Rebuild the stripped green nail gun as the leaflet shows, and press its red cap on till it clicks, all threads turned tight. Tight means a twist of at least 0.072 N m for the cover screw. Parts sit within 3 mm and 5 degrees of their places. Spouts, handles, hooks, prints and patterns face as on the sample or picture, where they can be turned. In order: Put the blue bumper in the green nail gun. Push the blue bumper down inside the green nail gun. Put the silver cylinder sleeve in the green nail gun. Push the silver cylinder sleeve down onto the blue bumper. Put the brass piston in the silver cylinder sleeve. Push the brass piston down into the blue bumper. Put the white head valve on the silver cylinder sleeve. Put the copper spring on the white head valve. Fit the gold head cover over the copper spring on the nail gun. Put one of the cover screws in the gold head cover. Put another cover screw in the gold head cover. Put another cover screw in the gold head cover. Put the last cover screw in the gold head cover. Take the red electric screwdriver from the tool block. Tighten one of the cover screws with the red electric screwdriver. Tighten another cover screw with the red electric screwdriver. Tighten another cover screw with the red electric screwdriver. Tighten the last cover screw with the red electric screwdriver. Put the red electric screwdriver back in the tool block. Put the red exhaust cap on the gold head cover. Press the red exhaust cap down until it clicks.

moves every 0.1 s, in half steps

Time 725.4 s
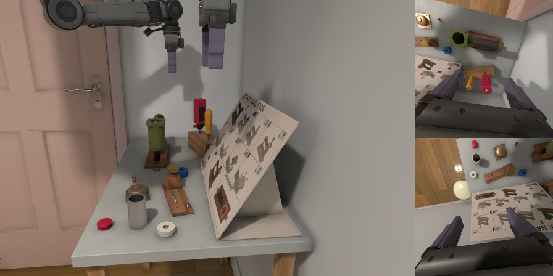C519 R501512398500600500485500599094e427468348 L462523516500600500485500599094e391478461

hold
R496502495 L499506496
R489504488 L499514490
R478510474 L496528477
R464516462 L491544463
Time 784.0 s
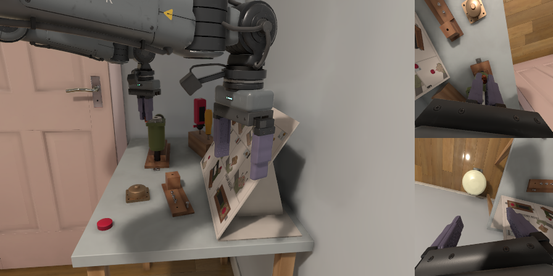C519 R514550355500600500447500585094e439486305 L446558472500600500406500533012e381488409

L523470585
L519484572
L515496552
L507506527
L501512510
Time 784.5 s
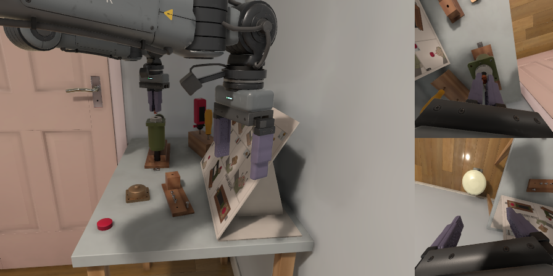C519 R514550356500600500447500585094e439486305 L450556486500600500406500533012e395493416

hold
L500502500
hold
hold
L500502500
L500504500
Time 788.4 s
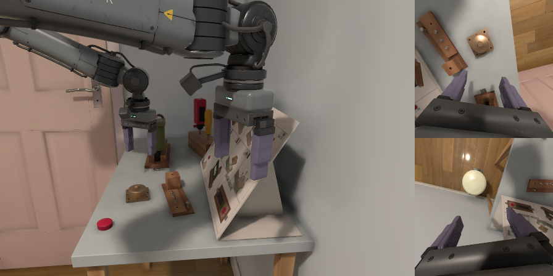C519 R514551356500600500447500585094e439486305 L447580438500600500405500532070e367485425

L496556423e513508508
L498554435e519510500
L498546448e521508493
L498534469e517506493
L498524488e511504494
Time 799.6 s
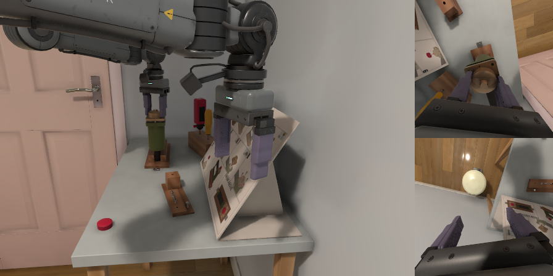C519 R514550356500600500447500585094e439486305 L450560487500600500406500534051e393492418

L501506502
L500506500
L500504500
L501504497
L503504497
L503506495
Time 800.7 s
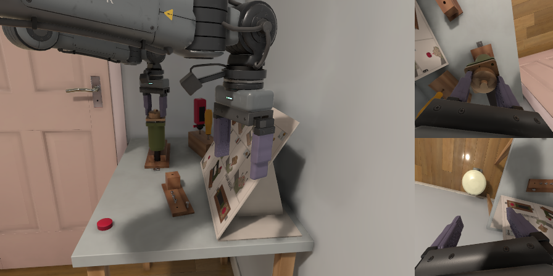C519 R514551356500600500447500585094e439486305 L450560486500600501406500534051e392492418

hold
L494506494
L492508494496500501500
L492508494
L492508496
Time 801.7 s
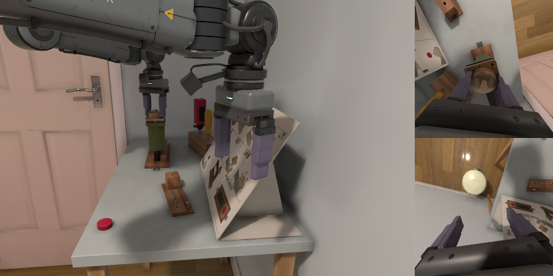C519 R514550356500600500447500585094e439486305 L450560487501600500406501534051e394492418

L495506504
L497506505
L499506504
L501506502
L503504501
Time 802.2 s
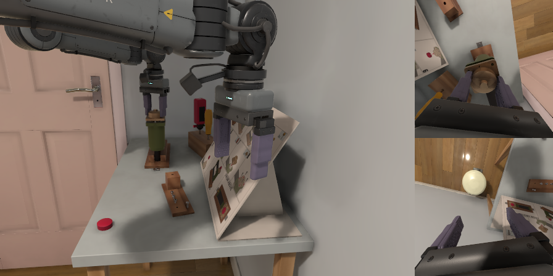C519 R514551356500600500447500585094e439486305 L450560487500600499406500534051e394493418

L504504501
L504504501
L506504498
L507504496
L504504494
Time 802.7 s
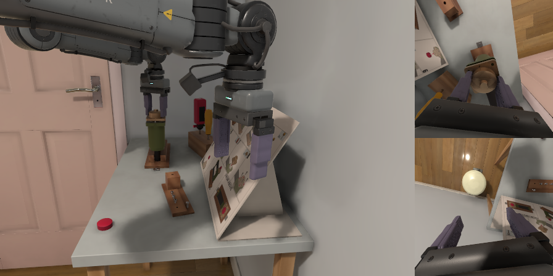C519 R513551356500600500447500585094e439486305 L450560487499600500406499533051e393493419

L506504494
L506504492
L505504490
L503506489
L503506489
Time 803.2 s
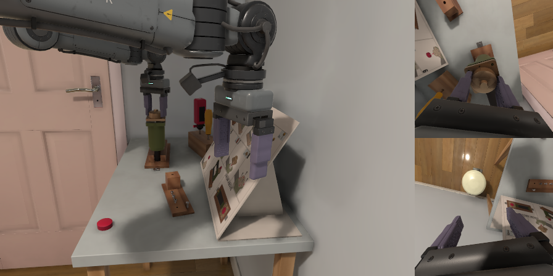C519 R514551356500600500447500585094e439486305 L450560486499600501406499533051e392492419

L502506487
L500506487
L498508486
L496508487
L494508489
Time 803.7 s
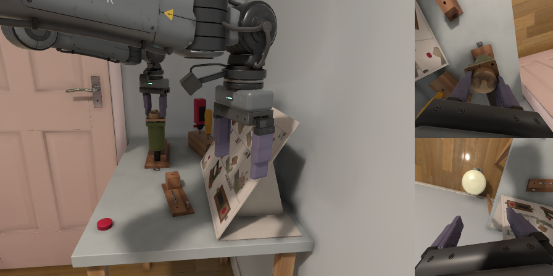C519 R514550356500600500447500585094e439486305 L450560486500600501406500534051e391492418

L493508490
L491508490
L489508491
L487508494
L488510495
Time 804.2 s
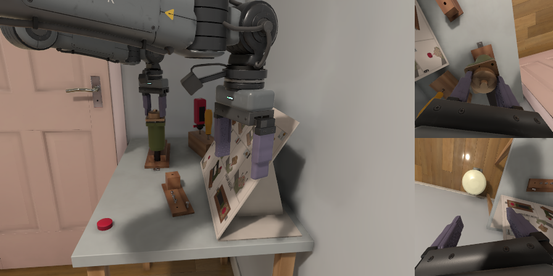C519 R514550356500600500447500585094e439486305 L450560486501600501406501534051e392492417

L487508498
L485508499
L485508500
L487508504
L487508506
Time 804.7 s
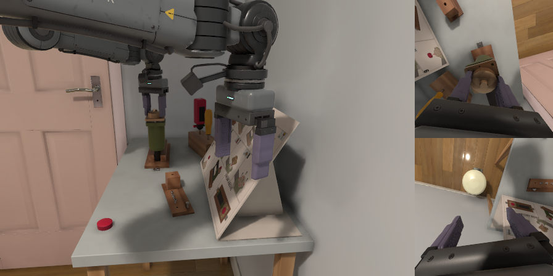C519 R514550355500600500447500585094e439486305 L450560486502600500406502534051e394492417

L487506506
L488506508
L489506510
L490506509
L492504507503498503500
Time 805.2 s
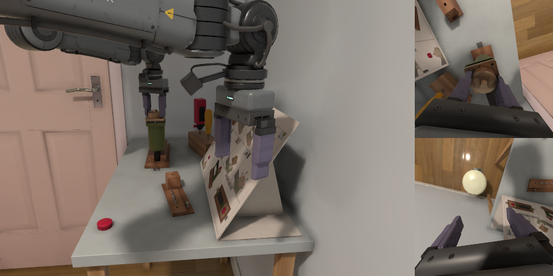C519 R514550355500600500447500585094e439486305 L450560487501600499406502534051e395493417

L493504504
L492504502503496501500
L494504502
hold
L496506501501500502500
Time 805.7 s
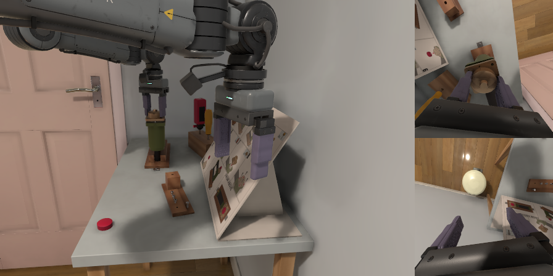C519 R514550356500600500447500585094e439486305 L450560487501600500405501532051e394492417

hold
L497506499501502502500
L497504499
L497504499501500502500
L497506499
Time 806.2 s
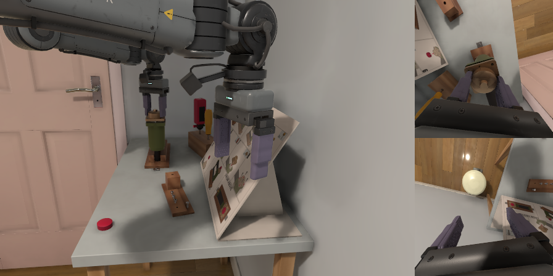C519 R514550356500600500447500585094e439486305 L450560487500600500406500533051e393493418

L498506501
L500506500
L503506501
hold
L502504499
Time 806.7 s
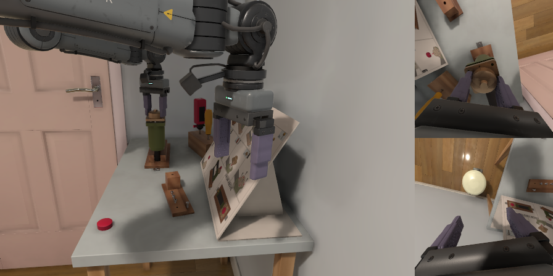C519 R514551356500600500447500585094e439486305 L450560487500600500406500533051e394493418

L506504498
hold
L506504498
L507504496
L509504495
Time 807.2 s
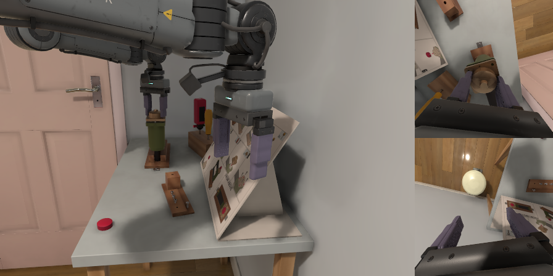C519 R513551356500600500447500585094e439486305 L450560487499600500405499533051e393493419

L511504494
L512506492
L511504490
L511504490499500496500
L511506490
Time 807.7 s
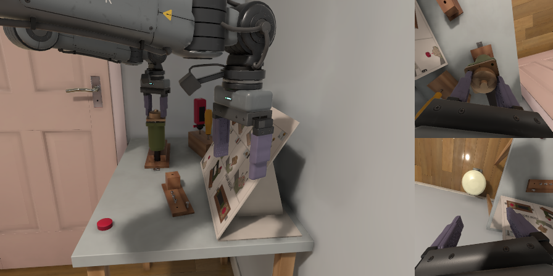C519 R513551356500600500447500585094e439486305 L451560486499600501405498532051e392493420

L510506491
L506506494
L503506495
L501506497
L499504498499498498500
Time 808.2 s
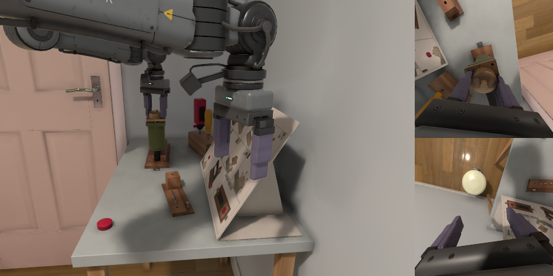C519 R514551356500600500447500585094e439486305 L451560486499600500405499532051e393493419

L499506498
L498506501
hold
hold
L499504496
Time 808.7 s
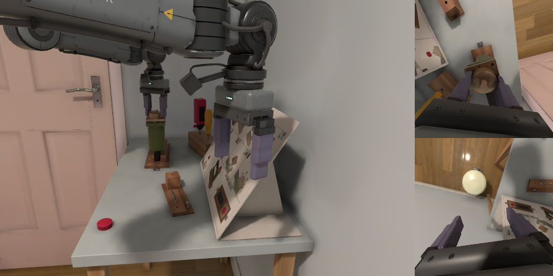C519 R514551356500600500447500585094e439486305 L450560486500600500405500531051e393493418

hold
L498506494
hold
L496506493
L494506489
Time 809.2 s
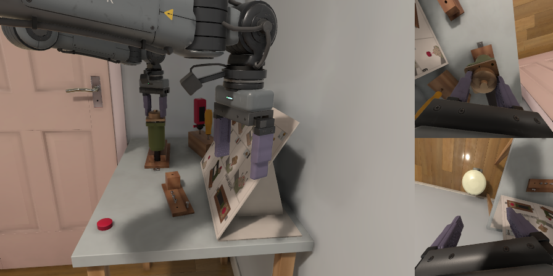C519 R514550356500600500447500585094e439486305 L450560486500600501405500531051e392492418

hold
L494508489
L490508489
hold
L489508487
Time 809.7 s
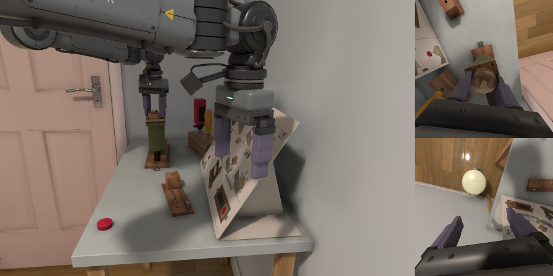C519 R514550356500600500447500585094e439486305 L450560486501600502405501531051e391492417

L486508488
L484510488
L486510490
L489510493
L492510494496498506500
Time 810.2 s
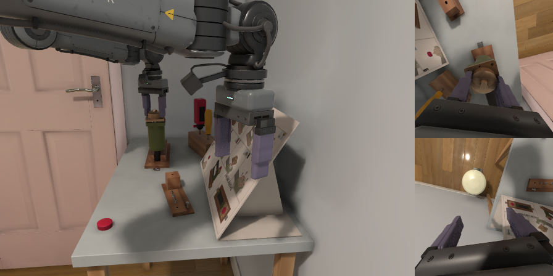C519 R514550356500600500447500585094e439486305 L450560486502600501405501531051e392492416

L495510497
L497508497
L497508499
L495508497
L494506496500500500500
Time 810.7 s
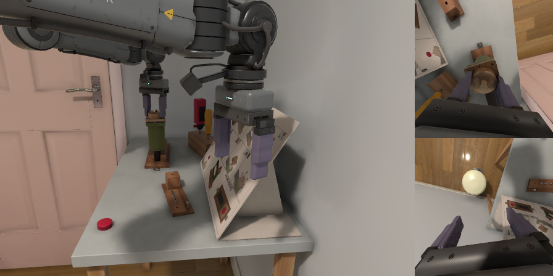C519 R514550356500600500447500585094e439486305 L450560486500600500405500531051e393492417

L495506497
hold
hold
L497506499
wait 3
L494506500
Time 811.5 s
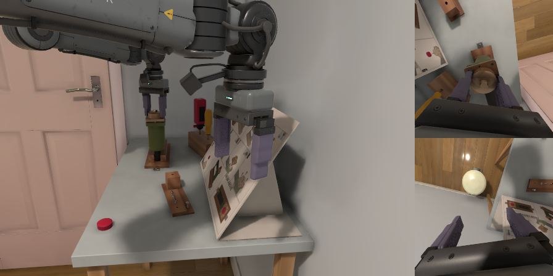C519 R514550356500600500447500585094e439486305 L450560486500600500405500531051e393492417

L494506502
L492506502
L490506503
L491506505
L491506505
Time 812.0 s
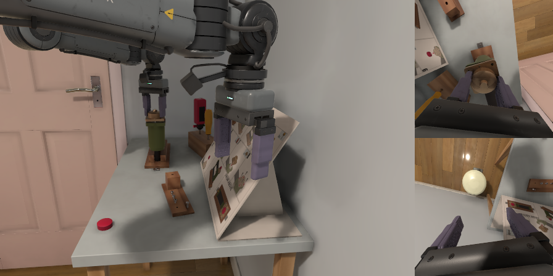C519 R514550355500600500447500585094e439486305 L450560486501600499405501531051e394492417

L489506506
L488506508
L489504510
L489504512
hold
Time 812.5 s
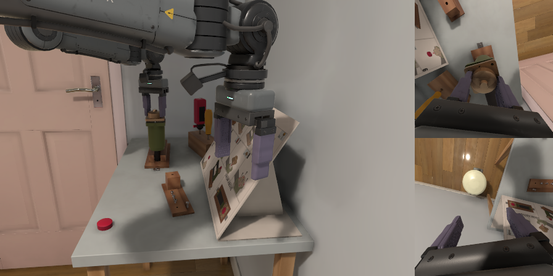C519 R514550355500600500447500585094e439486305 L450560487501600498405502531051e395493417

L490504509503498503500
L494504506
L495504504503498503500
L496504501
L497504499503498501500
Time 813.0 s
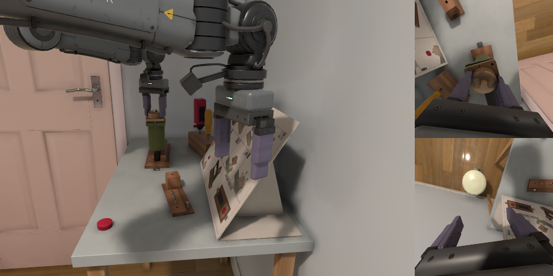C519 R514550356500600500447500585094e439486305 L450560487500600499405501530051e394493417

hold
L499504498
hold
L500506500
hold
L499506503
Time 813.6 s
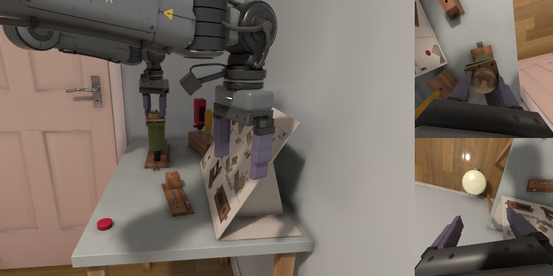C519 R514550356500600500447500585094e439486305 L450560487500600500404500529051e393492418

L501506504
hold
L501504504
L504504505
L504504507
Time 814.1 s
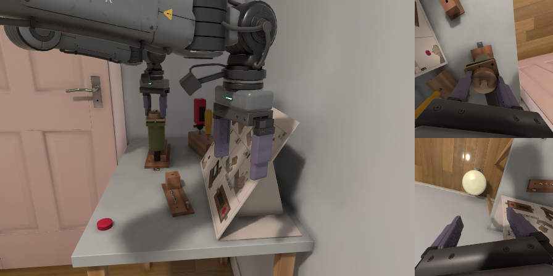C519 R514551355500600500447500585094e439486305 L450560487500600499404500529051e394493418

L506504506
L507504508
L509502508
L511502509
L513502508
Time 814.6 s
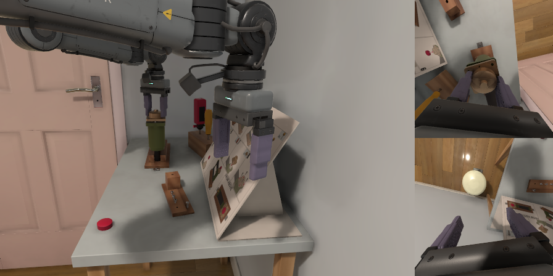C519 R513551355500600500447500585094e439486305 L450560487499600499404499529051e394493419

L513502506
L510500505
L509500503
hold
hold
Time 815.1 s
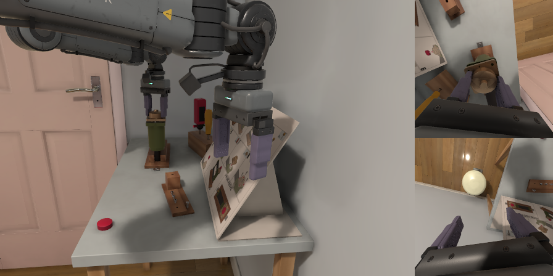C519 R513551356500600500447500585094e439486305 L450560487499600499404499529051e394493419

L509492503
L507482502
L507474502
L504476501
hold
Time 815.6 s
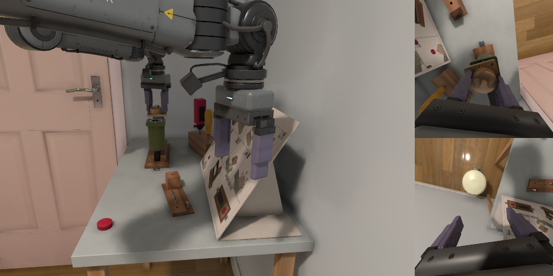C519 R514550355500600500447500585094e439486305 L451556487500600500404500530051e395493417

L498496501
hold
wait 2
L498502501
L496504501500502500500
L496508499500506500500
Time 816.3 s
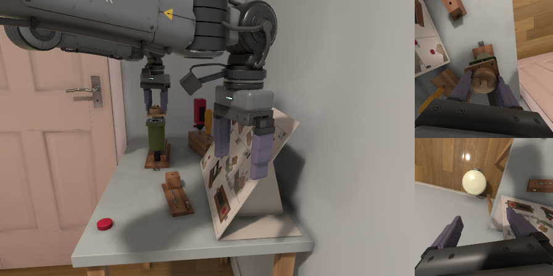C519 R514550355500600500447500585094e439486305 L451556487500600500405500530051e395493417

L495508497500506500500
L497508499500504500500
L498508501
L500508500
L500510500
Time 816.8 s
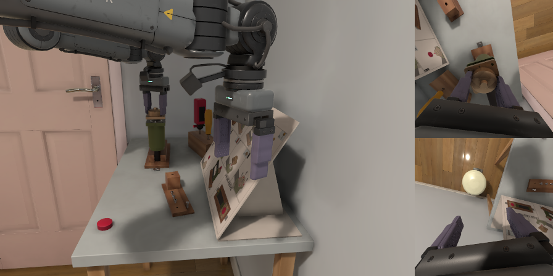C519 R514550356500600500447500585094e439486305 L450559487500600500406500533051e394492418

L500508500
hold
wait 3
L499500498
L499504498500502500500
L500508500
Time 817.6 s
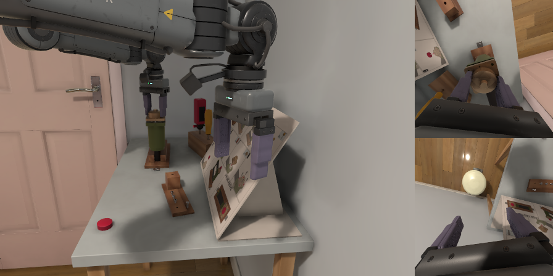C519 R514550356500600500447500585094e439486305 L450560486500600500406500533051e393492418

L500508500
L500510500
hold
L499500498
hold
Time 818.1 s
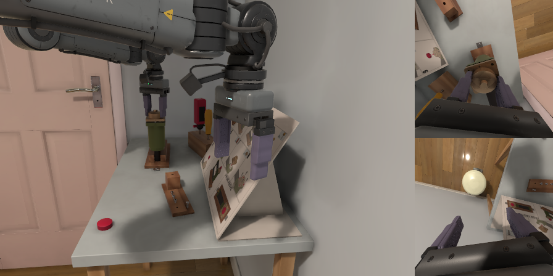C519 R514551356500600500447500585094e439486305 L450560486500600500406500534051e393493418

L500500500
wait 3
L500504500
L500506500
L499512498
L499516498
L499520498
